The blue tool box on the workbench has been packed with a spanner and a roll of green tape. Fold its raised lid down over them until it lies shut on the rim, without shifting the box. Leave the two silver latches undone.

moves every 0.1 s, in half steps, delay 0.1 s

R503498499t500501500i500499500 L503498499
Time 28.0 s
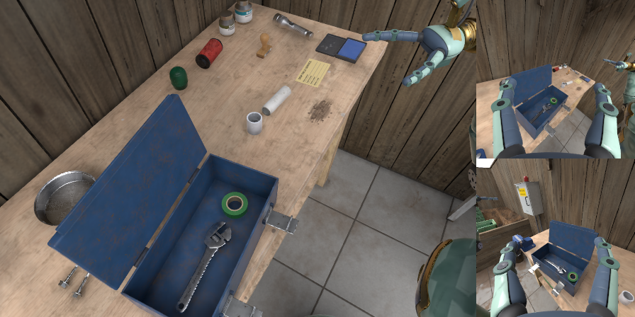C554 R544570338404507473473502596083t500451596i500549597e604621324 L483562241484507598597482517083t500550596i500451597e508619201

R485502498505498496500t500509500i500488500
R460506497512496491500t500512500
R435508496520494486500i500493500 L501500498
R417510495525494482500t500513501i500481501
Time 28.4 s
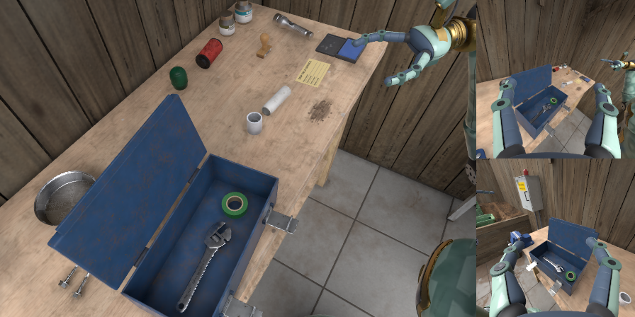C554 R538571338405513472471498596067t500460597i500538597e603620327 L483562241484507598597482517083t500550596i500451597e508619201

R408512494528492480500t500499500i500498500
R408514494528492480500t500498499e455454571
R408514494528492480500t500499500i500500499e441452565
R406514493528492480500t500518499i500472494e427452557
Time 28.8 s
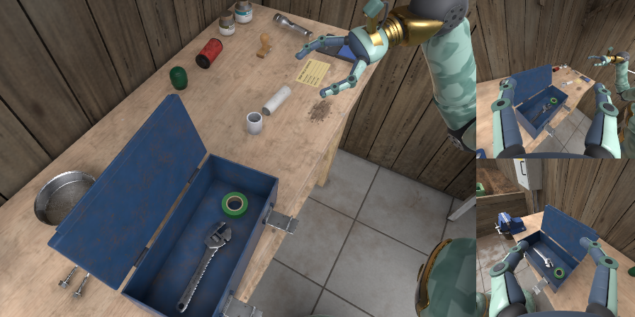C554 R518574337410533471464483592060t500463597i500534598e596611341 L483562241484507598597482517083t500550596i500451597e508619201

R406516493528492480500t500501500i500503499e416456543
R405518492528492480500t500496499e406462528
R406518490529492478500e400464515
R407518491529492478500
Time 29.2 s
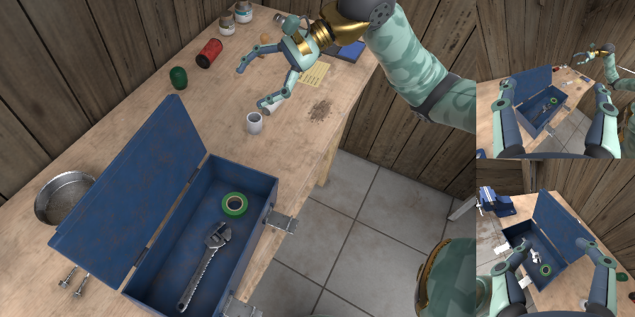C554 R497578336418552475456471585054t500466597i500531597e579602351 L483562241484507598597482517083t500550596i500451597e508619201

R407518491527492479500i500503500
R407518491527492479500i500501500
R406520493528492480500
R408522494528490480500
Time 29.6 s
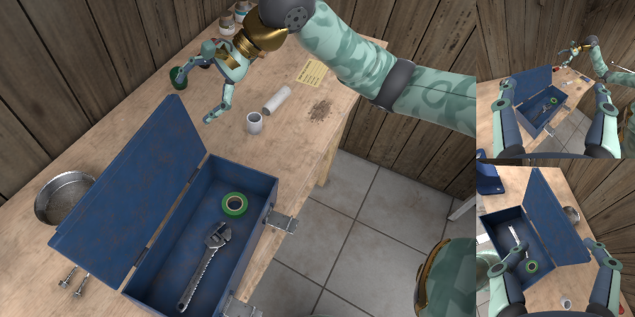C554 R476583335429569483445462575062t500464596i500536597e558594350 L483562241484507598597482517083t500550596i500451597e508619201

R409522492528492480500
R409524492528492480500
R413524495526492480500
R419524496525492482500
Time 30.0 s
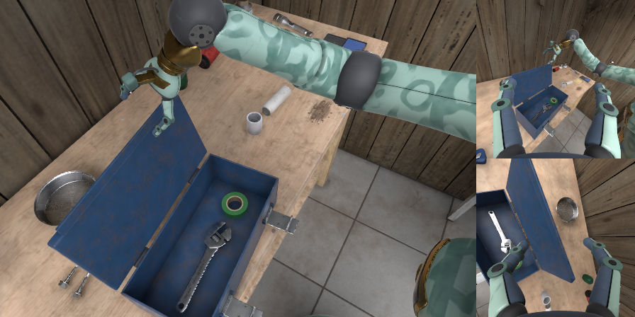C554 R456589334442581495434457562062t500464596i500536597e539584343 L483562241484507598597482517083t500550596i500451597e508619201

R435522496521494484500
R453518497517496487500
R474512501511498493500
R492506502
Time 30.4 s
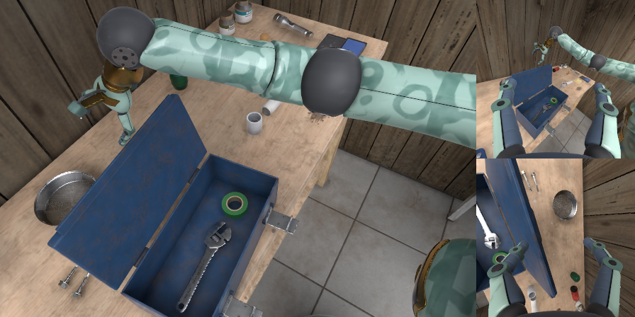C554 R442593333451587505427456552062t500464596i500536597e526573330 L482562241484507598597482517083t500550596i500451597e508619201

hold
R506498501
hold
hold
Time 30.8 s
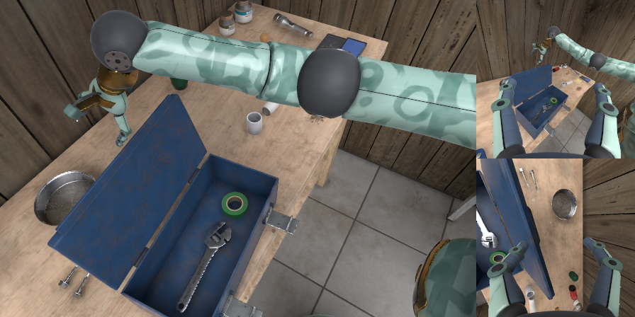C554 R442594333452587506427456552062t500464596i500536597e524572328 L483562241484507598597482517083t500550596i500451597e508619201

hold
L504498500
R509498501
hold
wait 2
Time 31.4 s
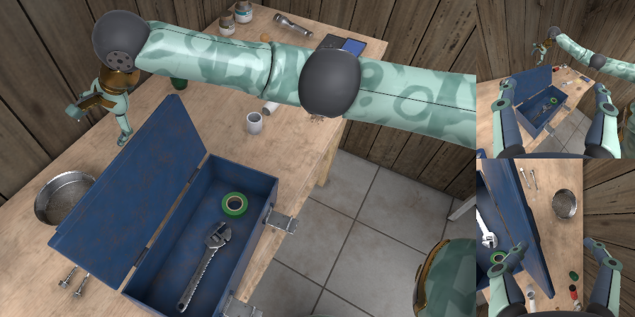C554 R442594333452587506427456552062t500464596i500536597e525572329 L483562241484507598597482517083t500550596i500451597e508619200

R516530496t500504500i500497500
R526562492t500505500i500495500
R525572494
R520564493i500495500
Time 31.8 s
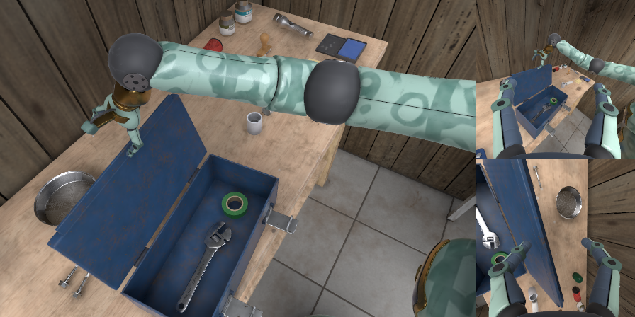C554 R445602332452587506427456552055t500467596i500533597e527578331 L483562241484507598597482517083t500550596i500451597e508619200

R517556494t500501500
R516546493t500501500
R521528492t500499500
R527508490t500510499i500482497
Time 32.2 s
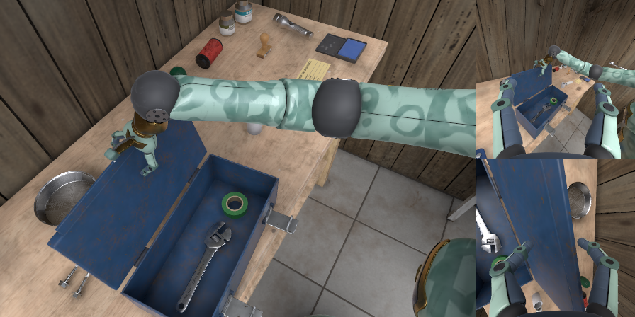C554 R448614331452587506427456552050t500469596i500530597e531587332 L483562241484507598597482517083t500550596i500451597e508619201

R537490485t500523495i500465488
R547482479503500499500t500531489i500457477
R559482472504500500500t500492501i500514502e532514528
R568484468506498501500t500488502i500524504
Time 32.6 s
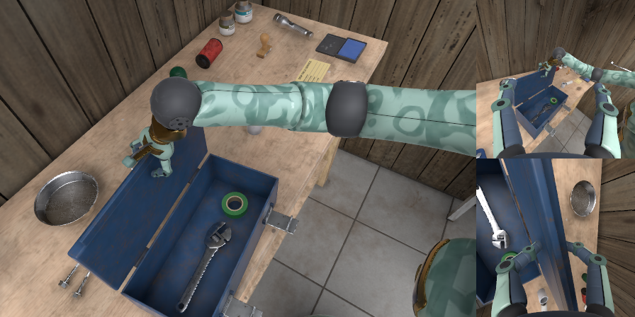C554 R456613327452587507427456551018t500480595i500509593e536591335 L483562241484507598597482517083t500550596i500451597e508619200

R574488465508498502500t500486502i500529503
R575500463510498503500t500494500i500513500
R575516463511498504500t500500499i500501499
R575532463512496503500i500495500
